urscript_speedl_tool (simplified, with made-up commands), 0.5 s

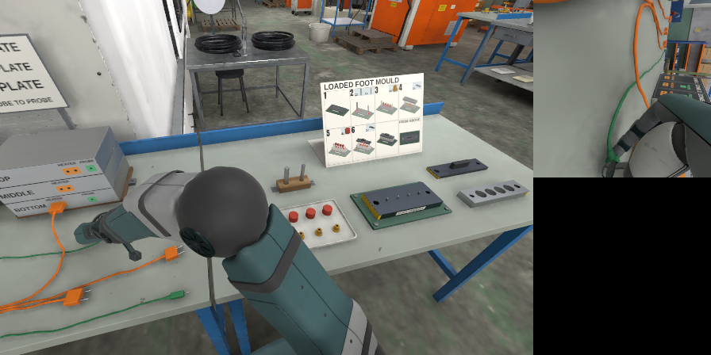R -455 562 409, -21 67 71, -95 2 -30, 2, tips 15 34 124, 16 57 126, 6 45 64. Base. Head -15 42. Camera 575, 0 67 74, 100 0 0

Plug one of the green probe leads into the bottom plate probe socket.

speedl(in_tool([-0.031, 0.008, -0.022, 0.00, 0.00, 0.00]), a=5)
rq_move(255)
set_thumb([0.001, 0.003, -0.002])
set_index([0.000, -0.006, -0.002])
set_middle([0.000, 0.000, 0.000])
set_base([0.000, 0.000, 0.000])
set_head([0.00, 0.00])
